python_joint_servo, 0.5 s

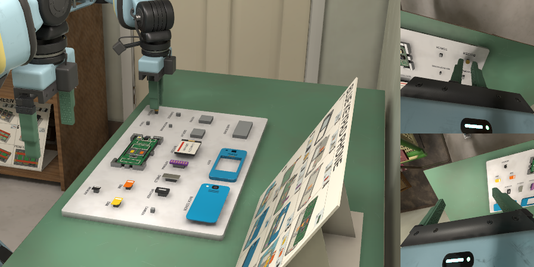R joints 150 48 -89 123 -63 98 -103, 387 -191 1019, 0 0 -100, 0 100 0, 110. L joints 128 81 -97 132 -91 88 -129, 378 356 843, 0 0 -100, -1 100 0, 19. Torso joints 326. Base. Camera 832 -1027 1468, -22 87 -44, 97 25 1
right.servo_j([2.621, 0.842, -1.555, 2.151, -1.092, 1.702, -1.798])
right.gripper.move(0.110)
left.servo_j([2.227, 1.408, -1.693, 2.297, -1.582, 1.535, -2.249])
left.gripper.move(0.019)
torso.move(0.326)
base.move(0.000, 0.000, 0.000)

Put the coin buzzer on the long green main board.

left.servo_j([2.222, 1.409, -1.693, 2.294, -1.587, 1.533, -2.211])
